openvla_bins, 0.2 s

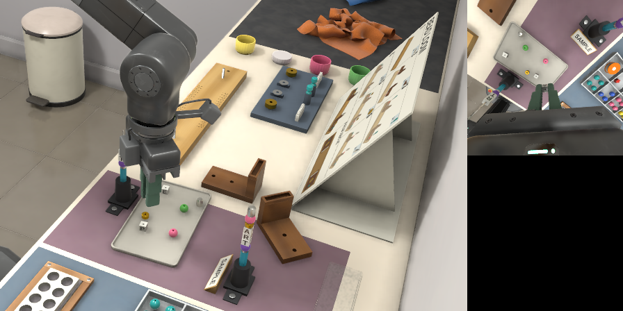R -130 61 962, -11 79 61, 43 59 -69, 11. Camera 1571, 11 -79 -61

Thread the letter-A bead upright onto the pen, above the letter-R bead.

123 105 125 124 151 145 17
